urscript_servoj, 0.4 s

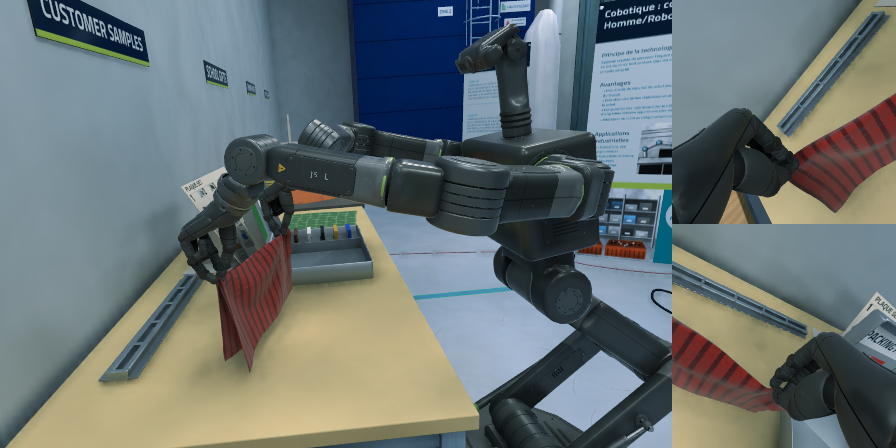R joints 113 10 -91 79 66 -95 90, 596 -15 988, 1 -1 -100, 91 -41 1, 0, tips 14 40 123, 23 51 125, 3 49 124, -10 43 56, -22 42 51. L joints 107 33 -87 58 92 -64 1, 702 221 989, 1 -1 -100, -91 41 -1, 0, tips 14 -41 123, 23 -43 123, 2 -47 124, -10 -43 56, -22 -42 51. Torso joints 202. Base. Camera 568 915 1245, -10 -96 -26, -99 13 -7
servoj([1.9646, 0.1744, -1.5962, 1.3789, 1.1529, -1.6617, 1.5758]) # right
rq_move(255) # right
set_thumb([0.014, 0.040, 0.123]) # right
set_index([0.023, 0.051, 0.125]) # right
set_middle([0.003, 0.049, 0.124]) # right
set_ring([-0.010, 0.043, 0.056]) # right
set_little([-0.022, 0.042, 0.051]) # right
servoj([1.8725, 0.5774, -1.5123, 1.0043, 1.6031, -1.1098, 0.0133]) # left
rq_move(255) # left
set_thumb([0.014, -0.041, 0.123]) # left
set_index([0.023, -0.043, 0.123]) # left
set_middle([0.002, -0.047, 0.124]) # left
set_ring([-0.010, -0.043, 0.056]) # left
set_little([-0.022, -0.042, 0.051]) # left
set_torso([0.202])
set_base([0.000, 0.000, 0.0000])

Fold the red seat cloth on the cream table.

servoj([1.9682, 0.1618, -1.5997, 1.3304, 1.1431, -1.6751, 1.5855]) # right
set_thumb([0.018, 0.062, 0.114]) # right
set_index([0.020, 0.038, 0.120]) # right
set_middle([0.005, 0.039, 0.119]) # right
set_little([-0.021, 0.041, 0.051]) # right
servoj([1.8625, 0.4719, -1.4779, 0.8127, 1.6383, -1.1251, -0.1318]) # left
set_thumb([0.018, -0.062, 0.114]) # left
set_index([0.019, -0.035, 0.119]) # left
set_middle([0.005, -0.038, 0.119]) # left
set_ring([-0.011, -0.043, 0.056]) # left
set_little([-0.021, -0.041, 0.051]) # left
set_base([0.000, 0.000, 0.0002])
